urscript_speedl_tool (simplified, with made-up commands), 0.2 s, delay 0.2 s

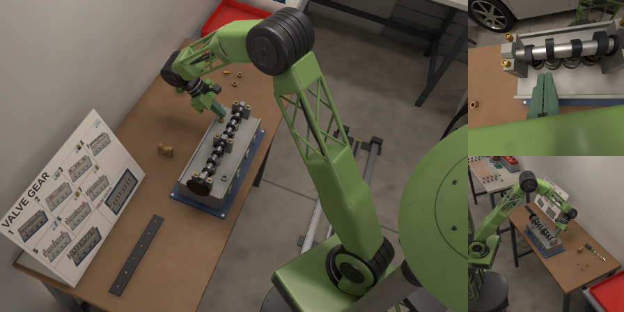R 84 1090 954, 69 71 -15, -21 -1 -98, 0. Base. Camera 1205, 9 81 58, 99 -11 0

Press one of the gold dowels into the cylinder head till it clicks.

speedl(in_tool([0.007, -0.080, -0.043, 0.46, -0.31, -0.51]), a=5)
rq_move(205)
set_base([0.000, 0.000, 0.00])
